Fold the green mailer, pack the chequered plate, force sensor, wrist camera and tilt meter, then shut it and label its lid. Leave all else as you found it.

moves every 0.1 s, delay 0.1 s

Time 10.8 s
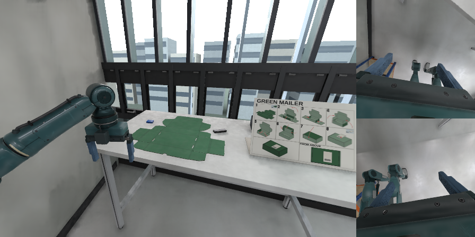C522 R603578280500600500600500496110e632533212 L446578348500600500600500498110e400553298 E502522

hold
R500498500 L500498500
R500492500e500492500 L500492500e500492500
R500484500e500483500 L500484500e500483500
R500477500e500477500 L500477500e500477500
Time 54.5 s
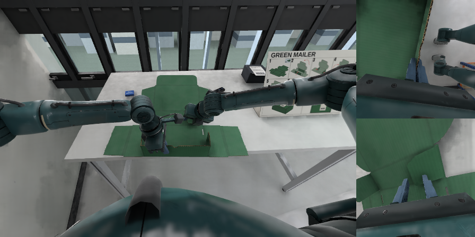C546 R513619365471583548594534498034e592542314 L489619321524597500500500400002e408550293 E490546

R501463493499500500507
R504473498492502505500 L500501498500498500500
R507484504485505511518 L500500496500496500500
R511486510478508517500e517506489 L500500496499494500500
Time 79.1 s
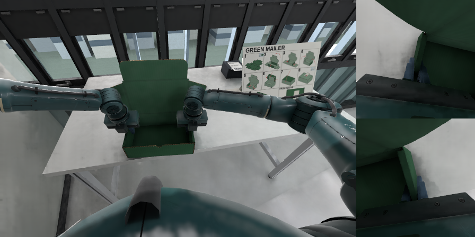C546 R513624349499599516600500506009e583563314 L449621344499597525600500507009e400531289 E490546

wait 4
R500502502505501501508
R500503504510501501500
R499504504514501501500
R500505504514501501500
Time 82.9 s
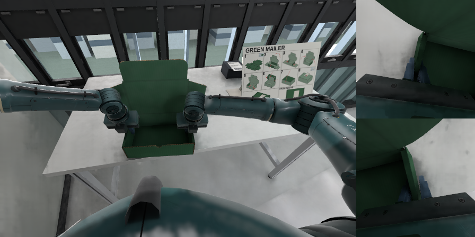C546 R513623350499596528600499505019e585563313 L449621344499597525600499507009e399531289 E490546

hold
R500500500500500500490
hold
hold
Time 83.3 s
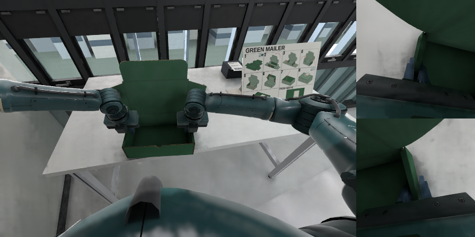C546 R513622350498597525600501505016e585563313 L449621344499597525600499507009e399531289 E490546

hold
R500500501500500500495
R500500501500500500495
R500500500500500500495
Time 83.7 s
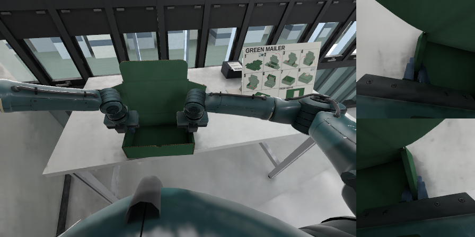C546 R513622350498597525600501505009e585563313 L449621344499597525600499507009e399531289 E490546

hold
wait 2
R500495500 L500495499
R500490500 L500490499
R501491501 L500491500
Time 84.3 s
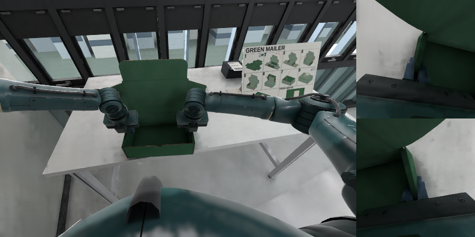C546 R513621349498597525600500506009e585563313 L449620344499597525600499507009e399531288 E490546

hold
L500500500
R500500500
B501500500
B507500500
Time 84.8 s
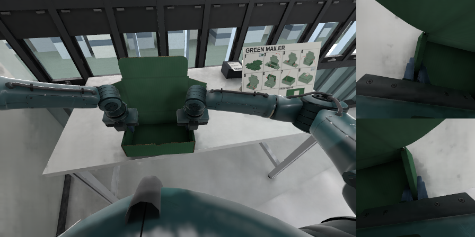C546 R513619350498597525600500506009e585562313 L450618344499597525600499507009e399530288 E490546

B520499500
B534498499
B547498499
B555498499
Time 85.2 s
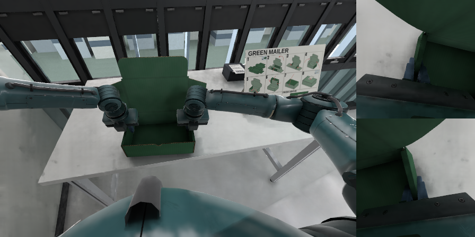C546 R513619350498597525600500506009e586562311 L449618344499597525600499507009e399530286 E490546

B561497499
B562497499
B559497499
B553498499
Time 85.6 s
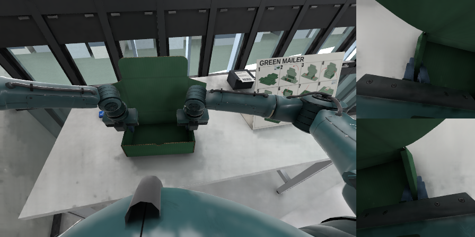C546 R513620349498597525600500506009e586562310 L449618344499597524600499507009e399530285 E490546

B544498499
B531499499
B517499500
hold
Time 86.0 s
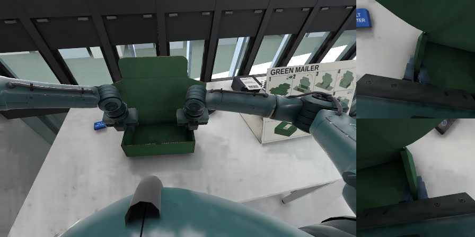C546 R513620349498597525600500506009e585562312 L449618344499597524600499507009e399530287 E490546

hold
hold
hold
hold
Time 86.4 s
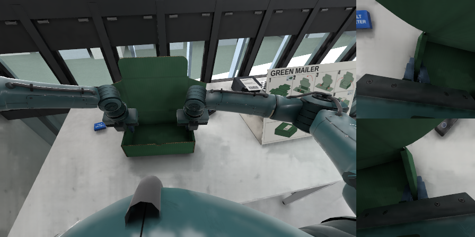C546 R513619350498597525600500506009e585562314 L449618344499597525600499507009e399530288 E490546

hold
hold
R500502495500498500500 L500502490500498500500
R499504490500496500500 L500504481500496500500
R499504488500495500500 L499504477500495500500
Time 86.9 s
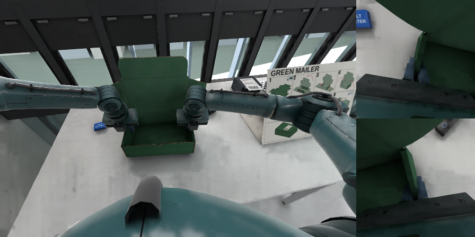C546 R513620349498597525600500507009e586562313 L450618342499597524600499509009e398530288 E490546

R499504488500495500500 L499504477500495500500
R499505488500495500500 L499505477500495500500
R499504489500495500500 L499505478500495500500
R500502493 L500503486
